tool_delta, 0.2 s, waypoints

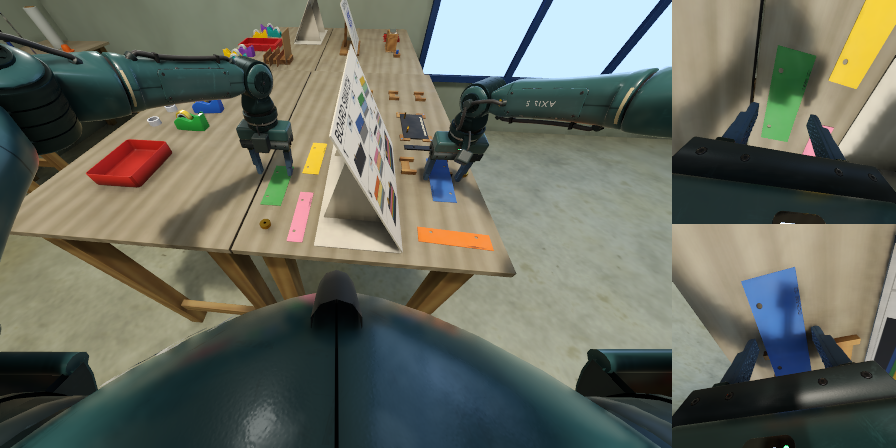R 288 394 481, 3 99 11, -100 2 10, 74. L -159 367 473, 0 100 -1, 100 0 -9, 68. Base. Head 0 52. Camera 419, 0 78 62, 100 0 0

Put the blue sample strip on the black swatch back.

R499500507500500500500 L500500500 B500500500
